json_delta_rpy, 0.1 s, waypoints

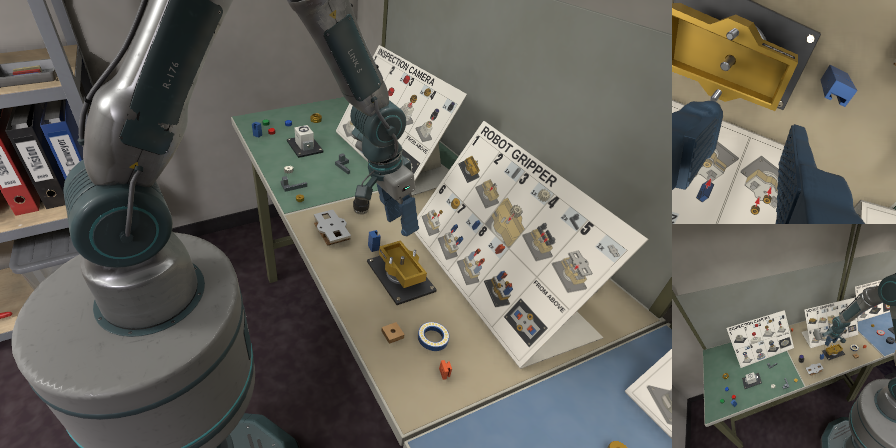R 528 44 122, 26 4 -97, -8 100 2, 42. Base. Camera 102 -575 706, 33 70 -63, 91 -42 0

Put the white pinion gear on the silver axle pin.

{"arm": {"position": {"x": 15.2, "y": 95.1, "z": 6.6}, "rotation": {"roll": -0.2, "pitch": -21.0, "yaw": 10.1}}}
